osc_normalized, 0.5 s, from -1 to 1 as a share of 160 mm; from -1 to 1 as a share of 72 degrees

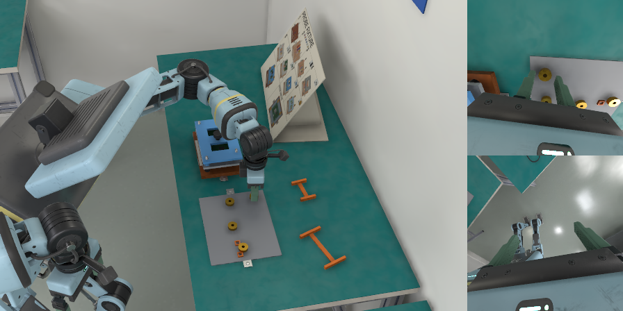R 328 -281 347, 0 0 -100, 0 -100 0, 110. L 503 354 37, 0 0 -100, 31 -95 0, 39. Base. Camera 785 -789 1337, -21 68 -70, 96 29 0

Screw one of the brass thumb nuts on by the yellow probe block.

[0.000, 0.000, 0.000, 0.000, 0.000, 0.000, -1.00, 0.001, 0.001, -0.076, 0.000, 0.000, 0.000, 0.29, 0.000, 0.000, 0.000]
